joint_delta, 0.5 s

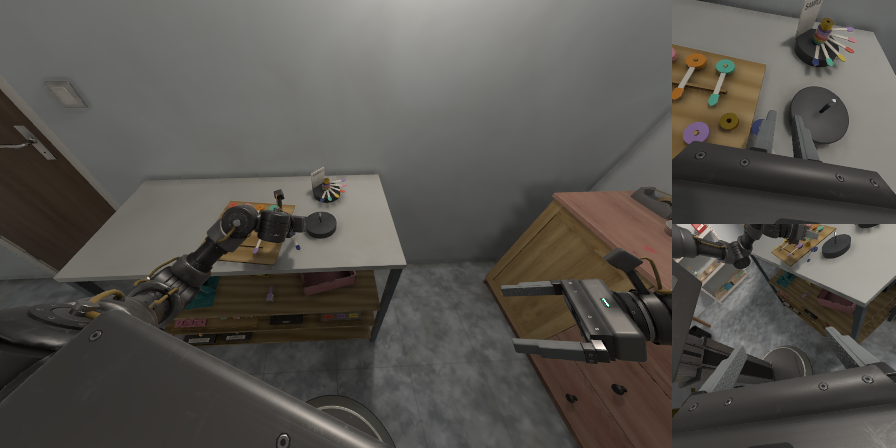R joints 52 65 -39 131 -62 28 -96, 381 -203 247, -6 83 -56, 97 -9 -24, 110. L joints 23 37 -17 113 -58 -73 -83, 592 356 80, 74 18 -65, 23 -97 -1, 22. Torso joints 752. Camera 126 29 630, 65 25 -72, 36 -93 0

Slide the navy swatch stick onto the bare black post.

R500500500499500500499500 L518471397466584292643500
